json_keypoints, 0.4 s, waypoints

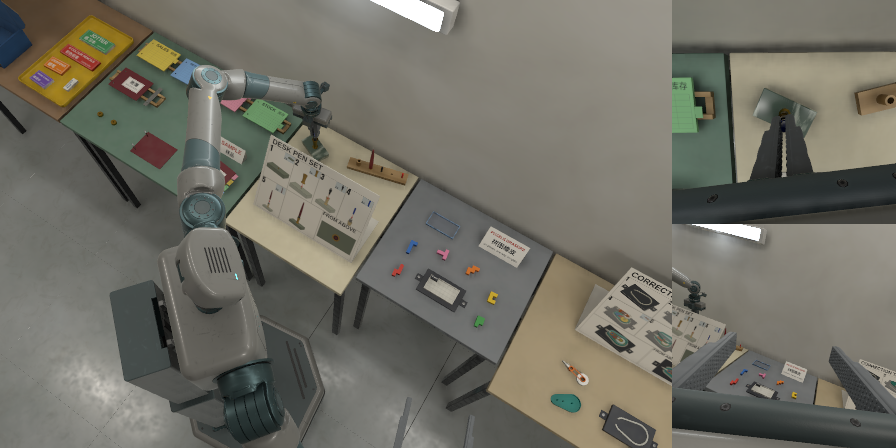R 456 -369 495, 58 81 -7, 81 -57 11, 128. L 500 678 112, 9 9 -99, 72 -69 0, 6. Base. Camera 175 -392 1738, 16 39 -91, 95 -32 2
{"right": {"points": [386.2, -465.6, 503.9, 396.3, -326.0, 486.9, 516.2, -411.1, 503.9]}, "left": {"points": [489.7, 666.8, 230.7, 509.5, 669.0, 111.6, 490.7, 686.8, 111.7]}, "base": [0.0, 0.0, 0.000]}

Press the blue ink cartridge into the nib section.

{"right": {"points": [386.2, -466.3, 503.8, 396.3, -326.7, 486.7, 516.2, -411.8, 503.9]}, "left": {"points": [485.4, 666.7, 214.5, 502.8, 670.5, 95.4, 488.3, 684.3, 95.4]}, "base": [-0.1, 0.2, 0.000]}
